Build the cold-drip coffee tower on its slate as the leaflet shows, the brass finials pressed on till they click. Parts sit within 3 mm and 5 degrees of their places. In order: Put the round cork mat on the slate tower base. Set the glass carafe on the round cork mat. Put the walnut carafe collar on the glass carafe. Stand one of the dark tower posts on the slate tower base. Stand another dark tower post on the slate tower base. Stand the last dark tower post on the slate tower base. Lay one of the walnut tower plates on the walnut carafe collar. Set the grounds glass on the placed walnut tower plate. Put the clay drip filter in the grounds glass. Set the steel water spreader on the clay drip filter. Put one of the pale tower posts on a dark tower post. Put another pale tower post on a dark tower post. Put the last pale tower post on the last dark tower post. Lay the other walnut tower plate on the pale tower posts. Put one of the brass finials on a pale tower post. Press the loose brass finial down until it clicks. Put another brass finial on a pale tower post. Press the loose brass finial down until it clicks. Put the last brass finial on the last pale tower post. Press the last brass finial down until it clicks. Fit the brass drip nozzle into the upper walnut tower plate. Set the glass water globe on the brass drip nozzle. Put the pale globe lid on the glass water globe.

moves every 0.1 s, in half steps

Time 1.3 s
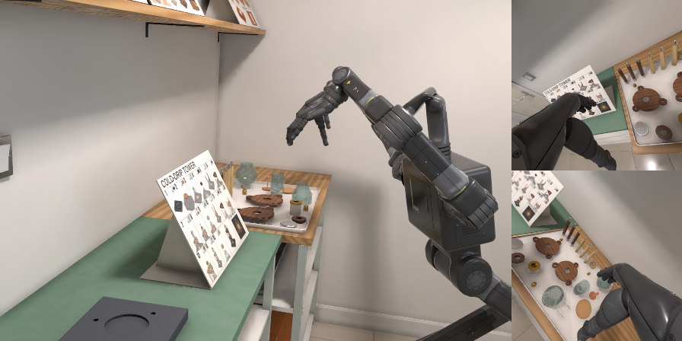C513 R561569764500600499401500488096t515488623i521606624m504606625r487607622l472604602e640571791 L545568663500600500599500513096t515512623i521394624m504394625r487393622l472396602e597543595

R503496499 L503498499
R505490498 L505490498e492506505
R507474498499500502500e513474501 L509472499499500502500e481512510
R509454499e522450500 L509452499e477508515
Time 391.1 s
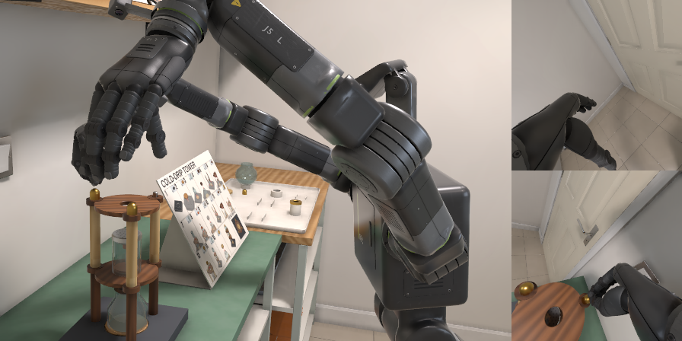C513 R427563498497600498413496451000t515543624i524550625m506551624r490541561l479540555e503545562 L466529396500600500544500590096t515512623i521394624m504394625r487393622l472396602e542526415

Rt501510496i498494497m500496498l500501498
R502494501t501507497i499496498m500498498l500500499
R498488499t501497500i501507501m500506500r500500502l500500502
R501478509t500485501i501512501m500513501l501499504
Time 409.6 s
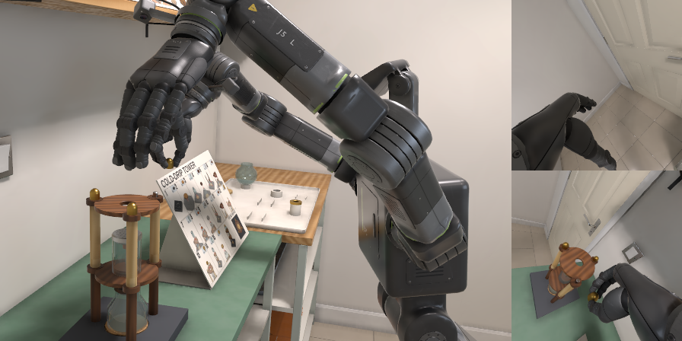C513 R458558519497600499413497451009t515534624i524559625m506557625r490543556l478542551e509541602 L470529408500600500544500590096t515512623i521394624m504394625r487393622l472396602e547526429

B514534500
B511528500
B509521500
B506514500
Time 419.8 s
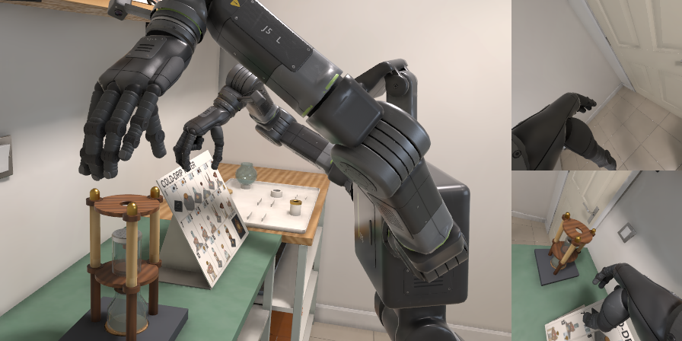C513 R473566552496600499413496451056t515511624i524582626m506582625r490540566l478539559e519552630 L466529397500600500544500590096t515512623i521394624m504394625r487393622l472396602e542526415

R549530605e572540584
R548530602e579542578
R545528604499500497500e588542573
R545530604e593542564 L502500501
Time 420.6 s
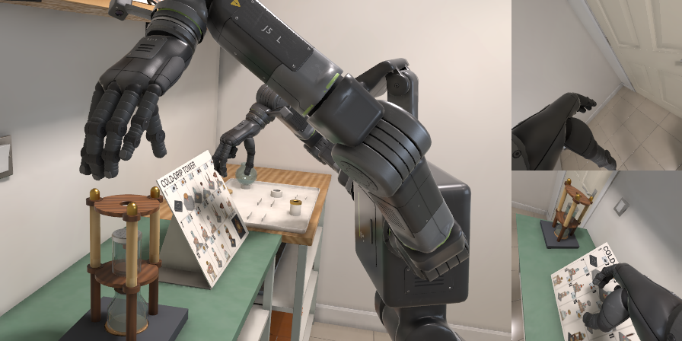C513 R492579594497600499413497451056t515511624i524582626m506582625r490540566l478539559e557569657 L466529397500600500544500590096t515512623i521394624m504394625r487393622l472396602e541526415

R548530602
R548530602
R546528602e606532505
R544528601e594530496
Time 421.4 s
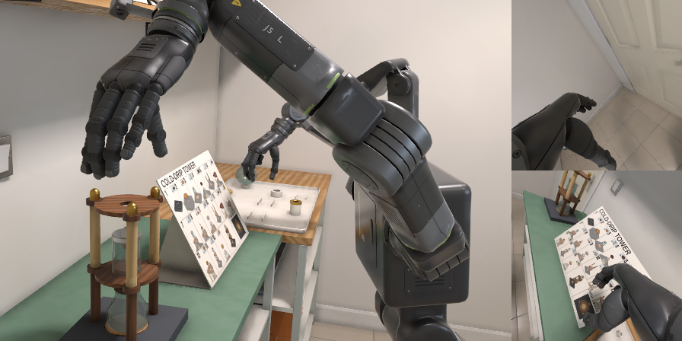C513 R511592637497600499413497451056t515511624i524582626m506582625r490540566l478539559e598581657 L466529397500600500544500590096t515512623i521394624m504394625r487393622l472396602e541526415

R546530602501500498500
R546530602e540516486
R544528603e526518489
R544528601
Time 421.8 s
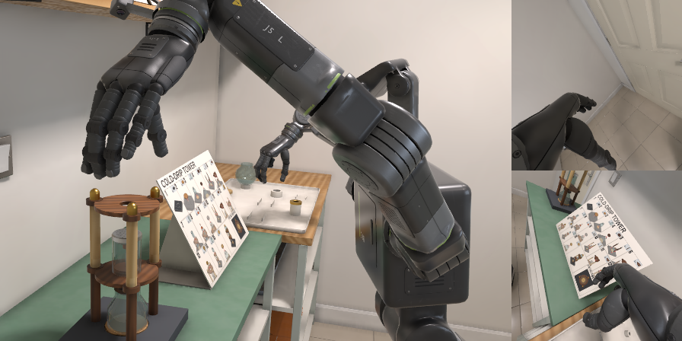C513 R521598658497600498413497451056t515511624i524582626m506582625r490540566l478539559e607584654 L466529397500600500544500590096t515512623i521394624m504394625r487393622l472396602e541526415

R545530604
R545528599
R543528598
R544530601503500499500
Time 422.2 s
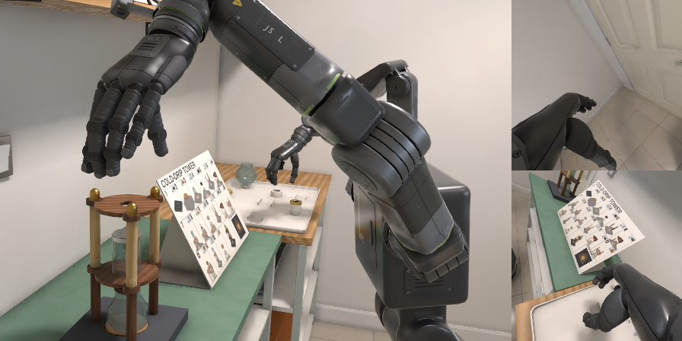C513 R530604679497600498413497451056t515511624i524582626m506582625r490540566l478539559e609584653 L466529397499600500544501590096t515512623i521394624m504394625r487393622l472396602e541526415

R544530601
R544530601
R543534598
R540540595
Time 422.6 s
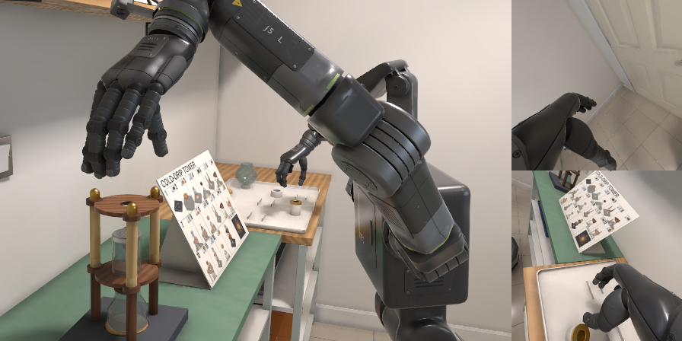C513 R540612700497600498413497451056t515511624i524582626m506582625r490540566l478539559e604582655 L466529398500600500544501590096t515512623i521394624m504394625r487393622l472396602e541526415

R536550585
R530556567503500497500
R516550541
R507538520
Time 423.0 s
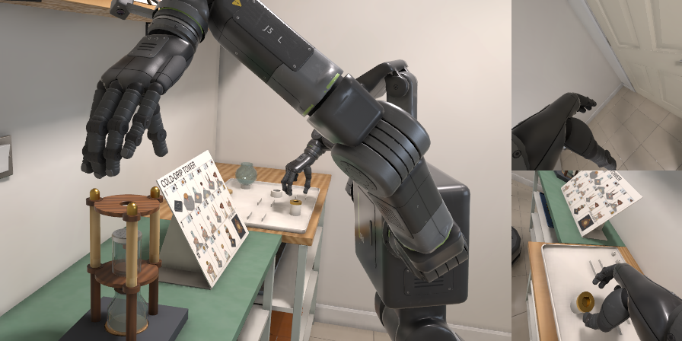C513 R545623712498600499413498451056t515511624i524582626m506582625r490540566l478539559e594581658 L466529398500600500544501590096t515512623i521394624m504394625r487393622l472396602e541526415

R500524504
R500512500
R501504498
hold
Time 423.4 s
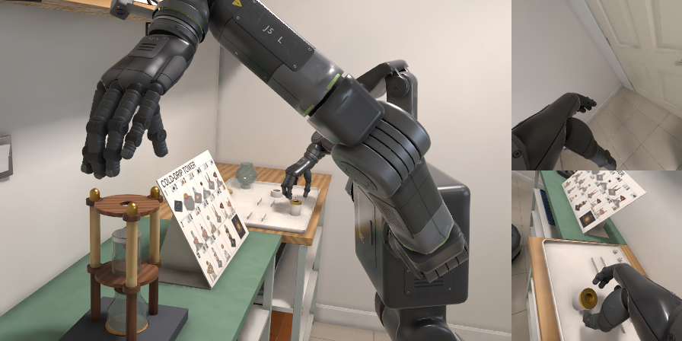C513 R545626713498600499413498451056t515511624i524582626m506582625r490540566l478539559e593582658 L466529397500600500544500590096t515512623i521394624m504394625r487393622l472396602e541526415

R499498497
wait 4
R498496495
hold
R498496495
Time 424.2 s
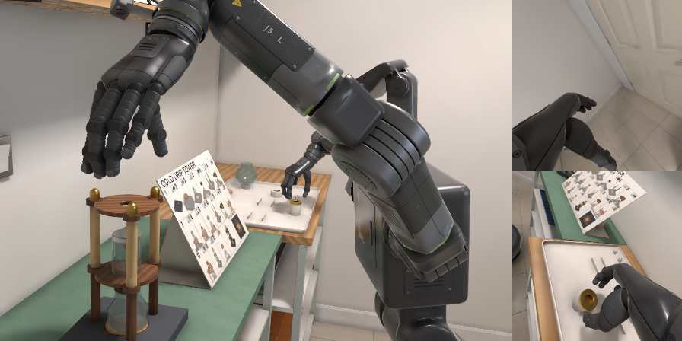C513 R545626712498600499413498451056t515511624i524582626m506582625r490540566l478539559e594582658 L466529398500600500544501590096t515512623i521394624m504394625r487393622l472396602e541526415

hold
hold
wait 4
R498508499
R496518499
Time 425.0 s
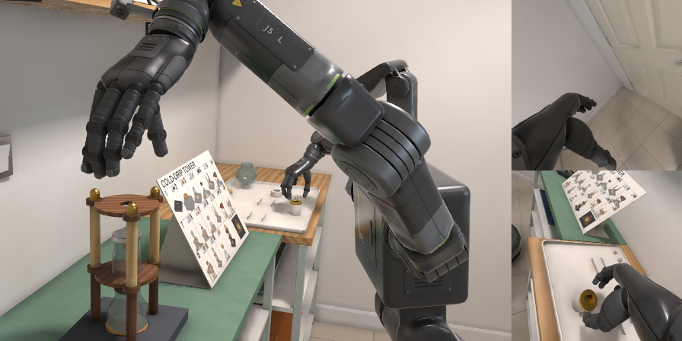C513 R545626712498600499413498451056t515511624i524582626m506582625r490540566l478539559e594582658 L466529397500600500544501590096t515512623i521394624m504394625r487393622l472396602e541526415

R496524499
R498522499t500503500i500497499m500497500
R500516500t500506500i500495499m500495500
R499508497i500495500m500495500
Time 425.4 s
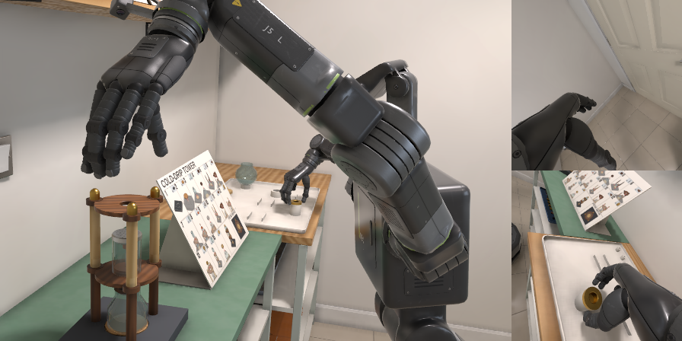C513 R544631713498600499413498451050t515514624i524579625m506579625r490540566l478539559e593583658 L466529398500600500544501590096t515512623i521394624m504394625r487393622l472396602e541526415

Rt500505500i500495500m500495500
Rt500504500i500495500m500495500
Rt500504500i500495500m500495500
Rt500499500i500495500m500495500
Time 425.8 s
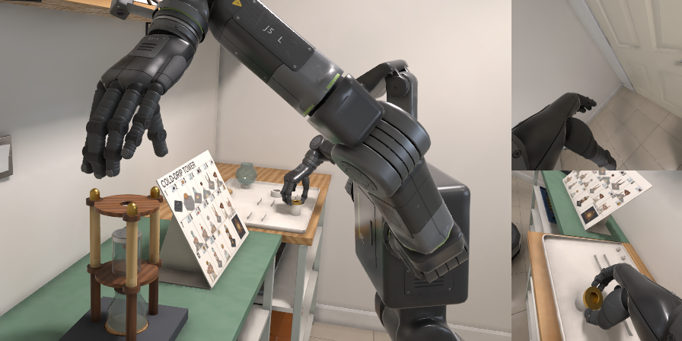C513 R544631712498600499413498451040t515518624i524573625m506573625r490540566l478539559e593583658 L466529398500600500544501590096t515512623i521394624m504394625r487393622l472396602e541526415

Ri499501500m500495500
Rm500495500
Rt500502500i500499500m500499500
Rt500508499i500495500m500498499r500500499l501500499
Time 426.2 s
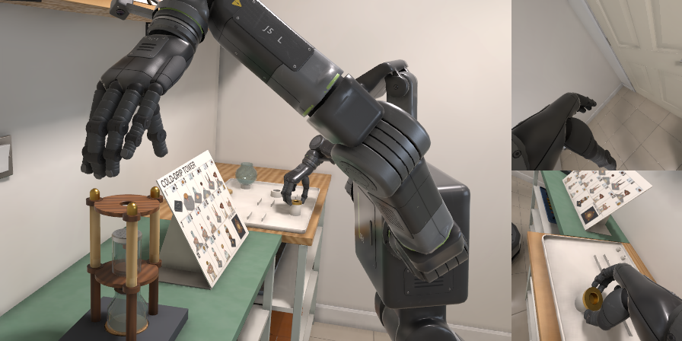C513 R544631712498600499413498451040t515516625i524572625m506570626r490540566l478539559e593583658 L466529397500600500544501590096t515512623i521394624m504394625r487393622l472396602e541526415

Rt500509499r500500497l501500497
Rt500507499
Rt500509499i499495499m500495499r500500497l501500497
Rt500510499i499494499r500500497
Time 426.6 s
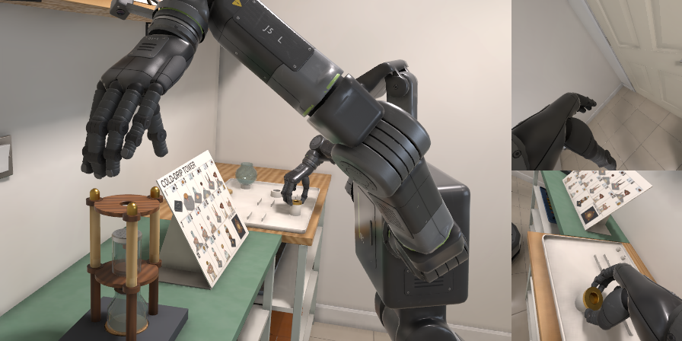C513 R544631712498600499413498451037t515518624i524571626m506570625r490540562l479539556e593583658 L466529398500600500544501590096t515512623i521394624m504394625r487393622l472396602e541526415

Rt501511498m500494498r500500497l500501498
Rm500495498r500500497l500500498
Rr500500497l500500498
Rl500501498
R501496498
R501486498t501512498r499501499l500501499
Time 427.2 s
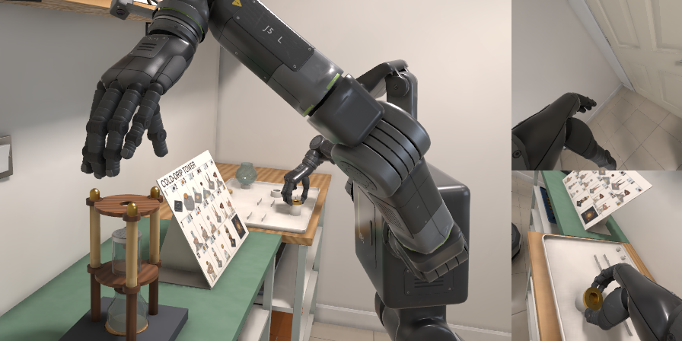C513 R544631712498600499413498451037t515518624i524571626m506570625r491540558l479540552e593583658 L466529398500600500544501590096t515512623i521394624m504394625r487393622l472396602e541526415

R501472498i500494498l500501499
R498454499i500493498m500494498r500501499
R499442497r500501499l500501499
R498436495t501514498i499493499
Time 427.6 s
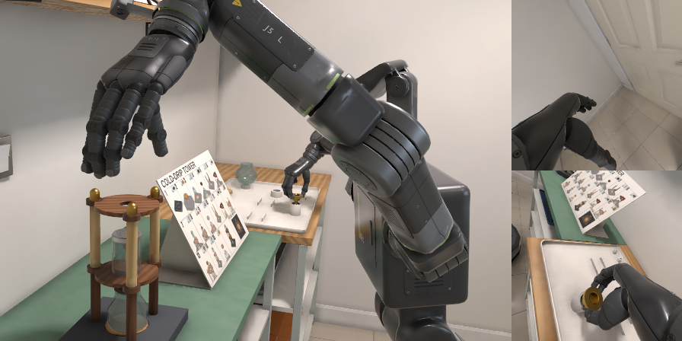C513 R544624712498600499413498451037t515518624i524571625m506569625r490541557l478542551e593581658 L466529398500600500544501590096t515512623i521394624m504394625r487393622l472396602e541526415

R495434485t501515498i499492499m500493498r500501499
R481430460r500502499
R470432435e540510490
R461440414t501515497
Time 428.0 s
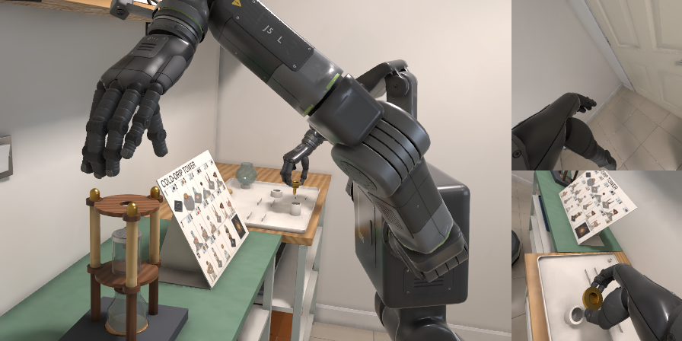C513 R541611705499600500413499451037t515519625i524571626m506569625r490543556l478542551e598581657 L466529398500600500544501590096t515512623i521394624m504394625r487393622l472396602e541526415

R456450403
R453460396497500501500
R451466395
R453470396
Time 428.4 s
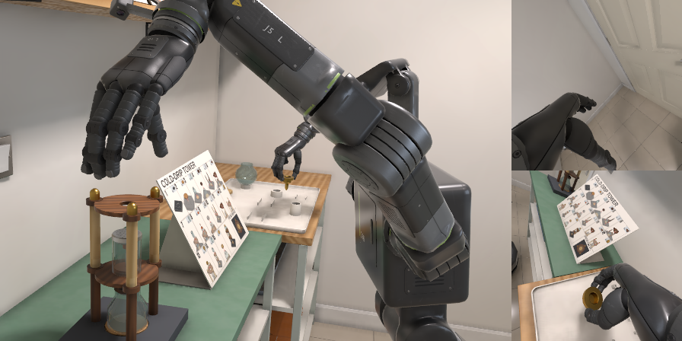C513 R531602685498600500413499451036t515519624i524571626m506569625r490543556l478542551e605583654 L466529397500600500544500590096t515512623i521394624m504394625r487393622l472396602e541526415

R453468396
R451468395e497502501
R451468395e485502505
R453468396
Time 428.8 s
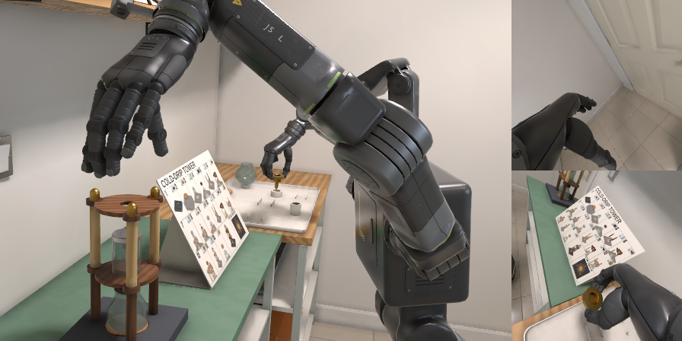C513 R522596664498600500413498451036t515519624i524571626m506569625r490543556l478542551e605583654 L466529398500600500544501590096t515512623i521394624m504394625r487393622l472396602e542525415

R451468395
R451468395
R453468396
R453468396
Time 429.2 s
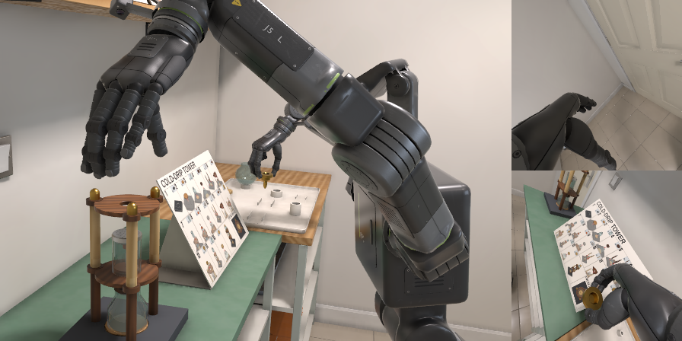C513 R512590643498600499413498451036t515519624i524571626m506569625r490543556l478542551e599580657 L466529397500600500544501590096t515512623i521394624m504394625r487393622l472396602e541526415

R453468396
R453468396
R453468396
R453468396
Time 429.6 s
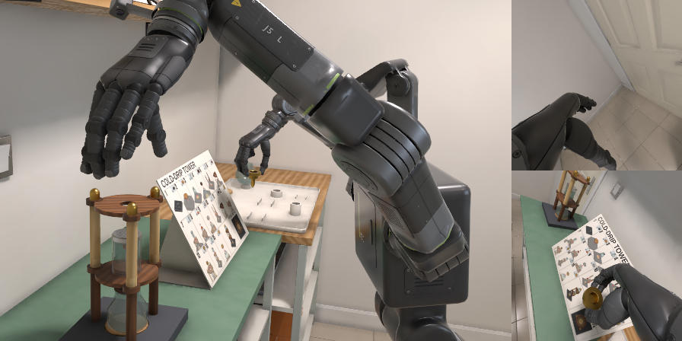C513 R502584622498600499413498451036t515519624i524571626m506569625r490543556l478542551e585576659 L466529397500600500544501590096t515512623i521394624m504394625r487393622l472396602e541526415

R453470396
R455468396
R454468398e390474485
R454468398e393466478 Le500498500
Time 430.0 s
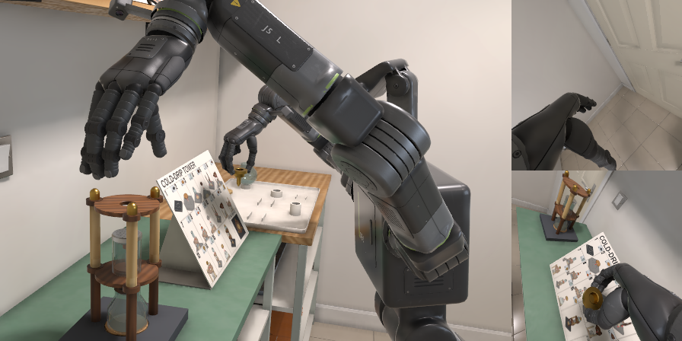C513 R492578601499600499413498451036t515519624i524571626m506569625r490543556l478542551e562571658 L466529397500600500544501590096t515512623i521394624m504394625r487393622l472396602e541526415

R454468398t502515497i498492498e395462467
R456468397e395460457
R456468397e397462449
R455468396e401460440
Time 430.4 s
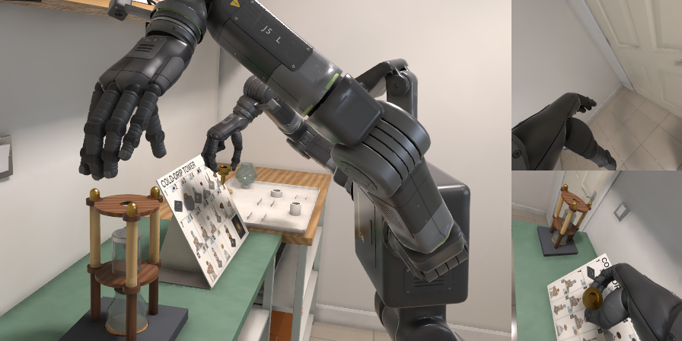C513 R482572580499600499413498451036t516519624i524571626m506569625r490543556l478542551e540563650 L466529397500600500544500590096t515512623i521394624m504394625r487393622l472396602e541526415

R456470399e410462435
R456470399e418460429
R456468397
R455466396
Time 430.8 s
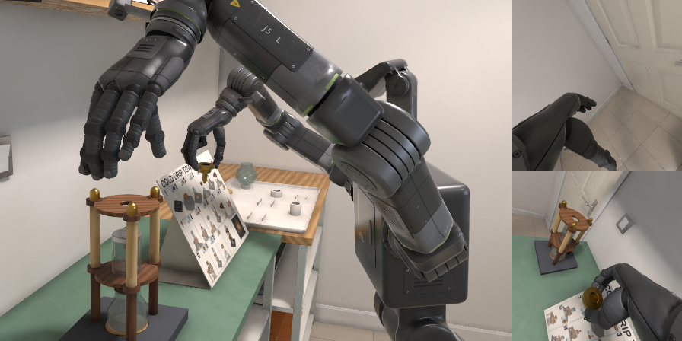C513 R472567559499600499413499451036t516519624i523571626m506569625r490543556l478542551e523555635 L466529397500600500544500590096t515512623i521394624m504394625r487393622l472396602e542526415

R456468399
R456468399
R455468401e455464407
R455468401e461464401
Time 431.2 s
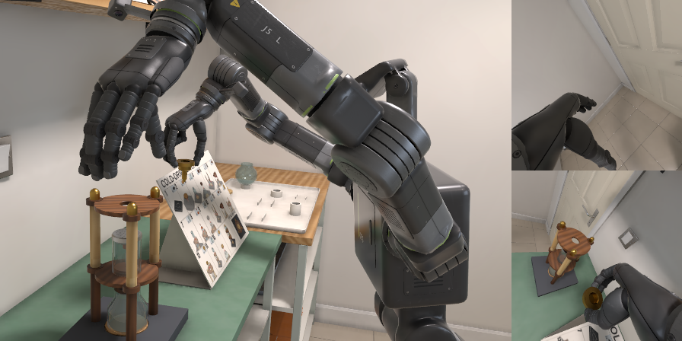C513 R462561537499600499413499451036t516519624i523571626m506569625r490543556l478542551e510547616 L466529397500600500544500590096t515512623i521394624m504394625r487393622l472396602e542526415

R455468401e467468397
R457470402e473472393
R456468403e482470388
R455470401
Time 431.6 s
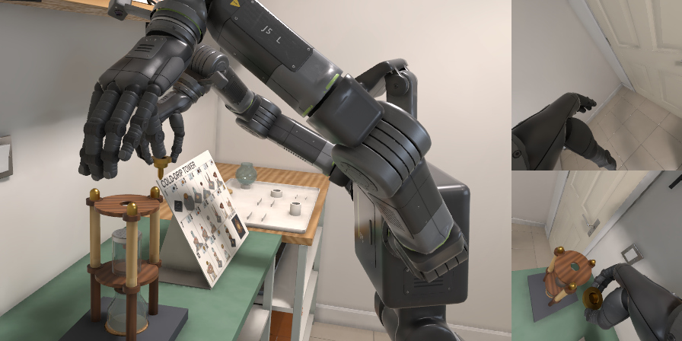C513 R453555516499600499413499451036t516519624i523571626m506569625r490543556l478542551e505541593 L466529397500600500544500590096t515512623i521394624m504394625r487393622l472396602e542525415

R454480403
R458496410
R465512424e505500405
R478524453e502508445
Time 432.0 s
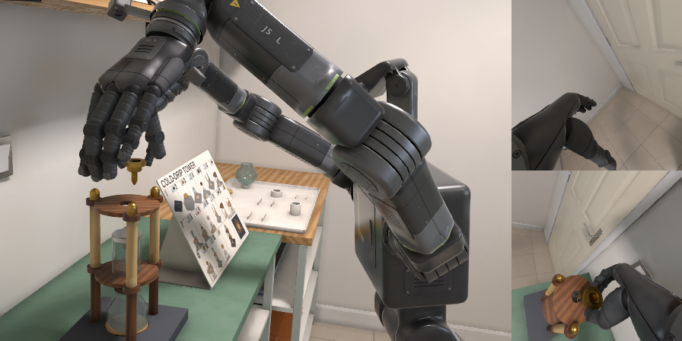C513 R444554497500600499413499451036t516519624i523571626m506569625r490543556l478542551e504539570 L466529397500600500544500590096t515512623i521394624m504394625r487393622l472396602e542526415

R490528481e496510481
R496522500
R500512504499500502500
Rt500515497m500494498
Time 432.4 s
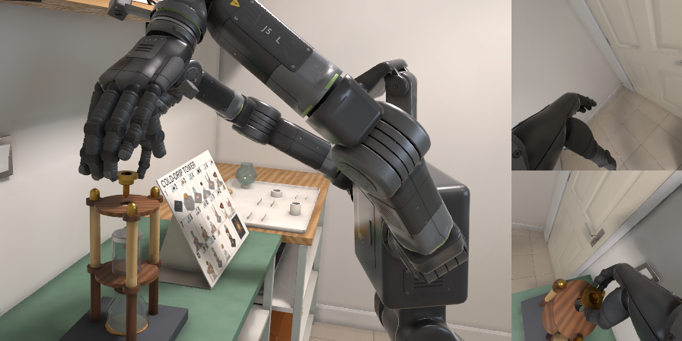C513 R442559494499600499413498451036t516519624i523571626m506569625r490543556l478542551e504541569 L466529397500600500544500590096t515512623i521394624m504394625r487393622l472396602e542526415

hold
hold
hold
hold
hold
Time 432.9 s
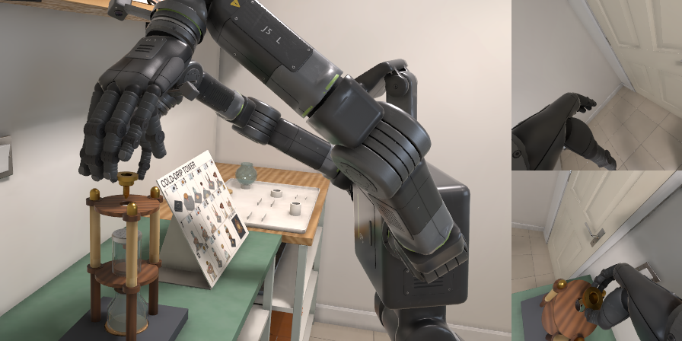C513 R442559494498600499413498451036t515519624i523571626m506569625r490543556l478542551e504541569 L466529397500600500544500590096t515512623i521394624m504394625r487393622l472396602e542526415

hold
R504498506
R505498508
hold
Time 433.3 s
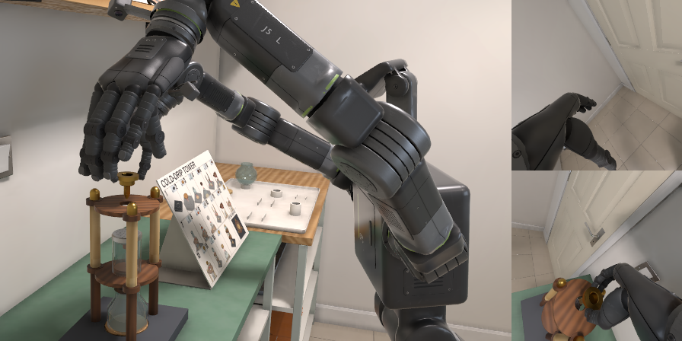C513 R442560495498600499413498451036t515519624i523571626m506569625r490543556l478542551e503541570 L466529397500600500544500590096t515512623i521394624m504394625r487393622l472396602e542526415

hold
hold
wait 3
R504498501
R504502501
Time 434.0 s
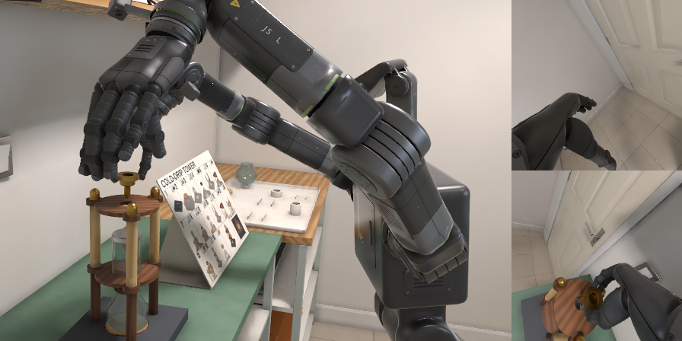C513 R442560495498600499413498451036t515519624i523571626m506569625r490543556l478542551e503541570 L466529397500600500544500590096t515512623i521394624m504394625r487393622l472396602e542526415

R504504500
R504506501
R504506501
R504506501
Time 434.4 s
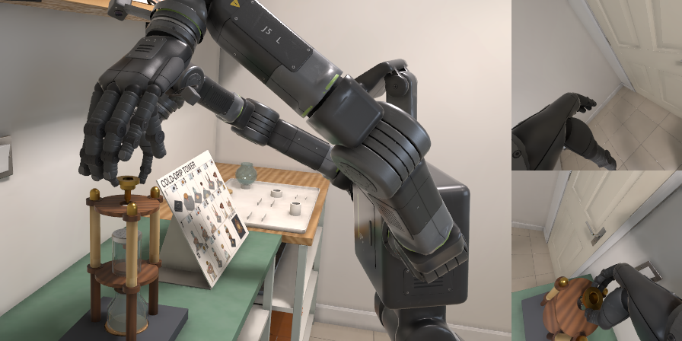C513 R443562494498600499413498451036t515519624i523571626m506569625r490543556l478542551e503542570 L466529397500600500544500590096t515512623i521394624m504394625r487393622l472396602e542526415

R504506501
R503506503
R503508503
R503508503
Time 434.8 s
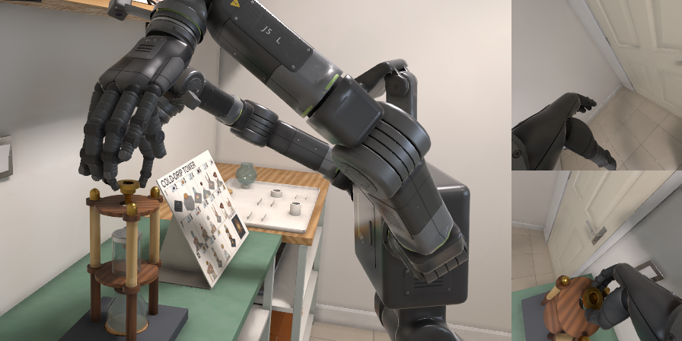C513 R443564494498600499413498451036t515519624i523571626m506569625r490543556l478542551e502543571 L466529397500600500544500590096t515512623i521394624m504394625r487393622l472396602e542526415

R501508503
R501508503
R503510503
R503508503
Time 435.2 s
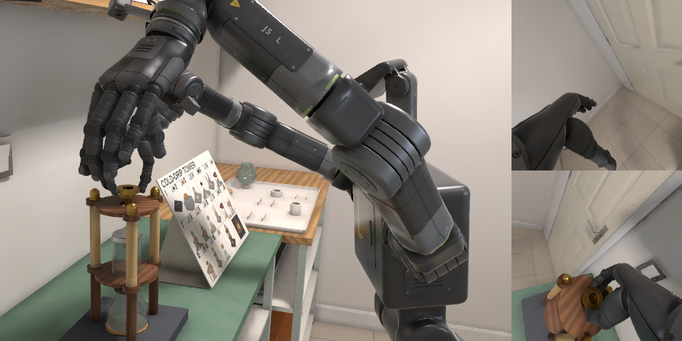C513 R443566494498600499413498451036t515519624i523571626m506569625r490543556l478542551e502544572 L466529397500600500544500590096t515512623i521394624m504394625r487393622l472396602e542526415

R503508503
R504508501
R504510501
R501508503
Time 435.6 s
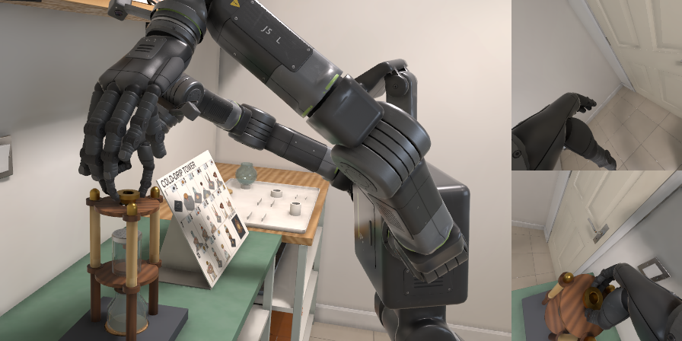C513 R443569494498600499413498451036t515519624i523571626m506569625r490543556l478542551e501545573 L466529397500600500544500590096t515512623i521394624m504394625r487393622l472396602e542526415

R501508503
R503508503
R503508503
R503504503
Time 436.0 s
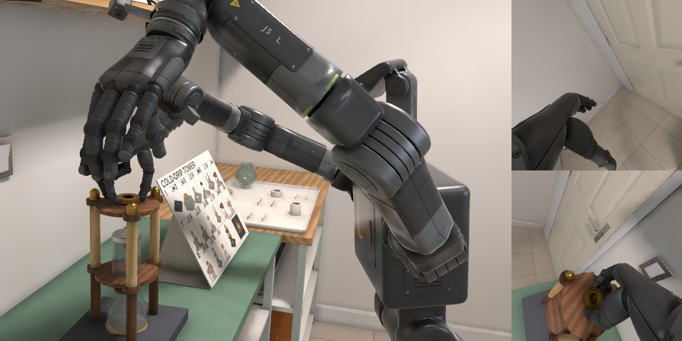C513 R443570494498600499413498451036t515519624i523571626m506569625r490543556l478542551e501546574 L466529397500600500544500590096t515512623i521394624m504394625r487393622l472396602e542526415

R504496501
hold
hold
R501496503
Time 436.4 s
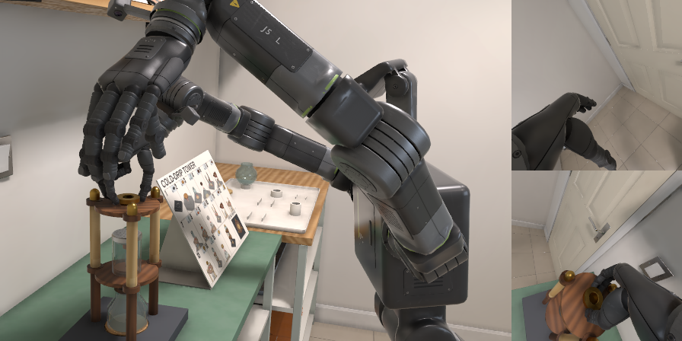C513 R443570494498600499413498451036t515519624i523571626m506569625r490543556l478542551e501546574 L466529397500600500544500590096t515512623i521394624m504394625r487393622l472396602e542526415

hold
hold
hold
Rt502511499i500494499m499495499
Rt501504500i500498500m500498500
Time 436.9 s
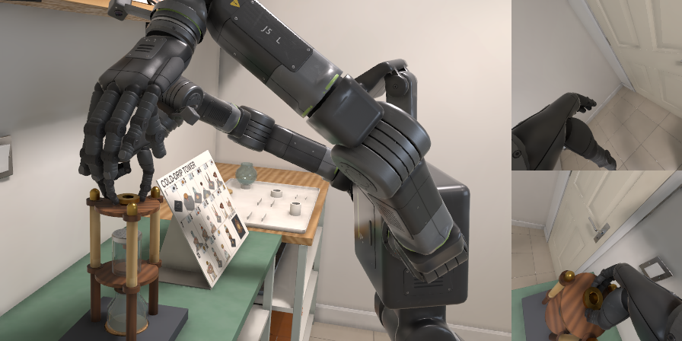C513 R443570494498600499413498451037t515518624i524571626m506569625r490543556l478542551e501546574 L466529397500600500544500590096t515512623i521394624m504394625r487393622l472396602e542526415

Rt500499500i500501500m500501500
R503496503i499501500
Rt500499500i500502500m500502500
Rt500498500i500502500m500503500
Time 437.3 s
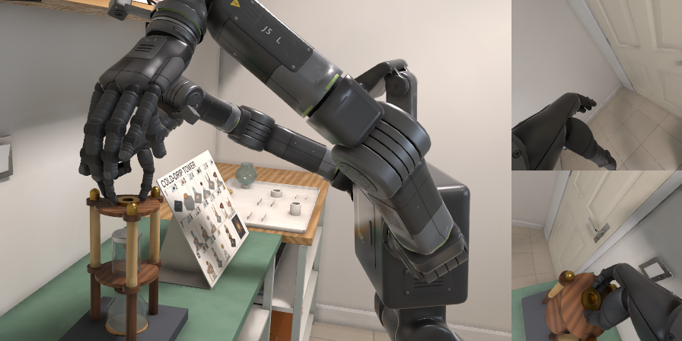C513 R443570494498600499413498451041t515517625i524573626m506571626r490543556l478542551e501546574 L466529397500600500544500590096t515512623i521394624m504394625r487393622l472396602e542526415

Rt500495500i500507500m500507500r500499501l500499501
Rt500497500m500507500r500499502
Rt500499500r500498506l501498505
Rt500501500r500499504l500499503
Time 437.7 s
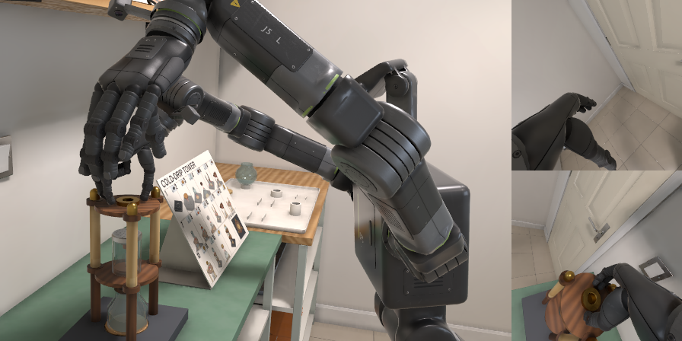C513 R443570494498600499413498451051t515514625i523579626m506579626r490541560l478540554e501546574 L466529397500600500544500590096t515512623i521394624m504394625r487393622l472396602e542526415

Rl501499506
Rr500498503
Rr500498503l501499504
Rr500499503
